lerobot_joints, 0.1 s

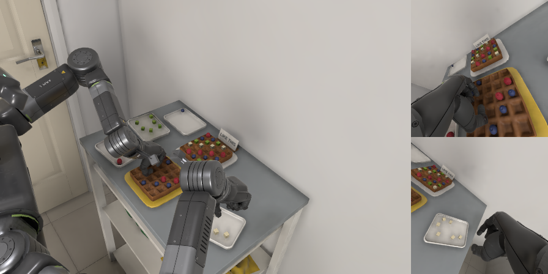R joints 111 66 -82 111 -98 78 -143, 492 -282 173, 0 1 -100, 98 18 0, 12, tips 15 27 125, 15 66 126, 6 44 74, -10 40 66, -22 39 60. L joints 114 18 -108 117 67 -93 124, 446 47 44, 4 2 -100, -91 -42 -4, 11, tips 18 -28 106, 18 -65 108, 6 -43 73, -10 -40 65, -22 -39 59. Torso joints 235. Base. Camera 145 -672 827, 44 63 -63, 85 -53 6
{"right_j1.pos": 110.7, "right_j2.pos": 65.7, "right_j3.pos": -82.4, "right_j4.pos": 111.0, "right_j5.pos": -97.8, "right_j6.pos": 77.6, "right_j7.pos": -143.4, "right_grip.pos": 13, "right_thumb_x.pos": 15.0, "right_thumb_y.pos": 27.3, "right_thumb_z.pos": 124.6, "right_index_x.pos": 15.1, "right_index_y.pos": 65.8, "right_index_z.pos": 125.6, "right_middle_x.pos": 6.2, "right_middle_y.pos": 43.7, "right_middle_z.pos": 74.2, "right_ring_x.pos": -9.7, "right_ring_y.pos": 40.1, "right_ring_z.pos": 65.9, "right_little_x.pos": -21.6, "right_little_y.pos": 39.2, "right_little_z.pos": 59.6, "left_j1.pos": 113.9, "left_j2.pos": 17.5, "left_j3.pos": -107.7, "left_j4.pos": 116.9, "left_j5.pos": 67.4, "left_j6.pos": -93.5, "left_j7.pos": 124.4, "left_grip.pos": 11, "left_thumb_x.pos": 17.7, "left_thumb_y.pos": -28.4, "left_thumb_z.pos": 106.2, "left_index_x.pos": 17.5, "left_index_y.pos": -65.3, "left_index_z.pos": 107.8, "left_middle_x.pos": 6.4, "left_middle_y.pos": -43.3, "left_middle_z.pos": 73.5, "left_ring_x.pos": -9.6, "left_ring_y.pos": -40.5, "left_ring_z.pos": 65.3, "left_little_x.pos": -21.7, "left_little_y.pos": -39.2, "left_little_z.pos": 58.8, "t1.pos": 235.0, "forward.pos": 0.0, "left.pos": 0.0, "turn_left.pos": 0.0}

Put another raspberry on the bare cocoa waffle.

{"right_j1.pos": 110.7, "right_j2.pos": 65.8, "right_j3.pos": -82.4, "right_j4.pos": 110.9, "right_j5.pos": -97.7, "right_j6.pos": 77.6, "right_j7.pos": -143.6, "right_grip.pos": 13, "right_thumb_x.pos": 15.2, "right_thumb_y.pos": 27.7, "right_thumb_z.pos": 124.4, "right_index_x.pos": 15.3, "right_index_y.pos": 65.9, "right_index_z.pos": 125.6, "right_middle_x.pos": 6.2, "right_middle_y.pos": 43.6, "right_middle_z.pos": 74.2, "right_ring_x.pos": -9.7, "right_ring_y.pos": 40.1, "right_ring_z.pos": 66.1, "right_little_x.pos": -21.3, "right_little_y.pos": 39.3, "right_little_z.pos": 59.8, "left_j1.pos": 116.0, "left_j2.pos": 28.7, "left_j3.pos": -110.1, "left_j4.pos": 127.1, "left_j5.pos": 62.1, "left_j6.pos": -87.0, "left_j7.pos": 115.9, "left_grip.pos": 12, "left_thumb_x.pos": 17.8, "left_thumb_y.pos": -28.7, "left_thumb_z.pos": 106.2, "left_index_x.pos": 17.5, "left_index_y.pos": -65.2, "left_index_z.pos": 107.7, "left_middle_x.pos": 6.4, "left_middle_y.pos": -43.4, "left_middle_z.pos": 73.9, "left_ring_x.pos": -9.6, "left_ring_y.pos": -40.5, "left_ring_z.pos": 65.8, "left_little_x.pos": -20.7, "left_little_y.pos": -39.2, "left_little_z.pos": 59.7, "t1.pos": 234.4, "forward.pos": -0.1, "left.pos": -0.1, "turn_left.pos": 0.0}
